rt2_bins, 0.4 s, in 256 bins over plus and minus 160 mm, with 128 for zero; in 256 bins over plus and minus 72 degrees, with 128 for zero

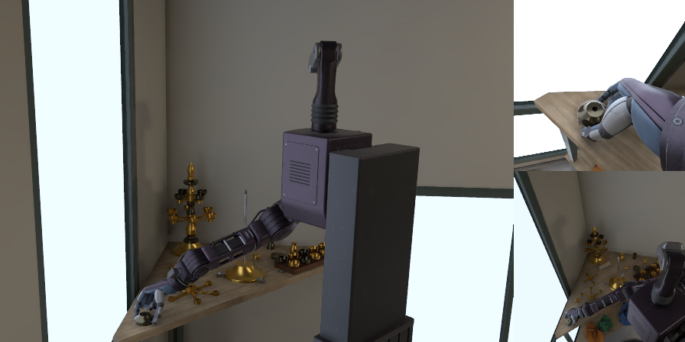R 394 298 11, -12 49 -86, 97 26 1, 35, tips 15 5 105, 13 70 105, 5 37 62, -8 34 55, -18 33 50. Base. Camera -804 1033 704, 71 -68 -20, -69 -73 2

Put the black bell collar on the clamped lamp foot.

0 128 128 140 128 128 128 195 128 133 128 128 125 127 128 128 126 128 127 126 129 128 126 128 128 128
